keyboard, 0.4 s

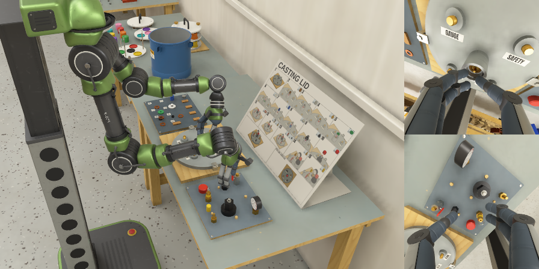R 107 1022 1090, 0 100 0, -48 0 -88, 50, tips 0 -34 145, 12 33 147, -12 33 147. L 7 1062 1413, -44 90 -2, 51 23 -83, 10, tips 0 16 146, 12 -14 148, -12 -8 145. Base. Camera 1987, 0 60 80, 100 -1 0

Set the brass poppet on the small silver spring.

L> a1 r9 i1 q1 l15 thumb 0 -5 -1 index 0 2 -1 middle 0 -2 0
